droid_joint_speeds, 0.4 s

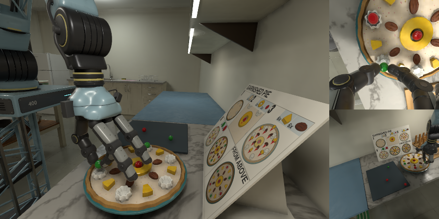R joints 26 27 -6 120 5 31 -15, 543 -286 93, 3 -2 -100, 94 -35 3, 13, tips 0 -20 176, 30 118 162, 0 17 178, -30 118 162. Torso joints 522. Camera 714 -603 305, -4 97 -25, 100 5 3

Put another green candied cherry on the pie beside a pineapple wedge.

[0.01, 0.06, 0.01, 0.01, 0.01, -0.07, -0.01, 1.00, 0.000, 0.000, 0.000, 0.000, 0.000, 0.000, 0.000, 0.000, 0.000, 0.000, 0.000, 0.000, 0.000]
